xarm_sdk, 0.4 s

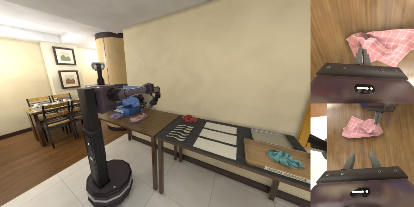R 534 -261 209, 0 57 -82, 100 0 0, 45. L 626 -48 75, -3 -12 -99, -99 16 1, 3. Base. Camera -635 -1132 656, 80 54 -26, 56 -83 -3
right.set_servo_cartesian([533.9, -260.5, 208.9, -179.9, -34.9, 90.2])
right.set_gripper_position(347)
left.set_servo_cartesian([626.4, -47.6, 75.4, 179.5, -7.0, -99.3])
left.set_gripper_position(24)
base.move(0.0, 0.0, 0.0)

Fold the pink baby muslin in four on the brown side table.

right.set_servo_cartesian([533.2, -259.9, 209.6, -179.9, -34.9, 90.2])
left.set_servo_cartesian([601.9, -33.5, 114.0, 179.9, -6.1, -104.2])
left.set_gripper_position(310)
